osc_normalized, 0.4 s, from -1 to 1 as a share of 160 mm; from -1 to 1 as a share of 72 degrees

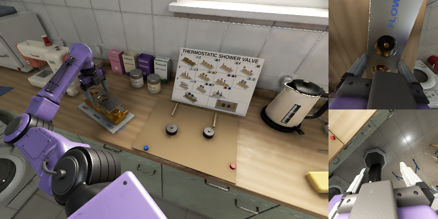R 354 -234 268, 0 0 -100, 0 -100 0, 94. L 248 707 128, 0 0 -100, -98 -19 0, 86. Base. Head 47 46. Camera 105 60 605, 47 51 -72, 74 -68 0

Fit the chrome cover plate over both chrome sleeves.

[0.000, 0.000, 0.000, 0.000, 0.000, 0.000, -1.00, 0.004, -0.001, -0.062, 0.000, 0.000, 0.000, -0.57, 0.000, 0.000, 0.000, 0.000, 0.000]
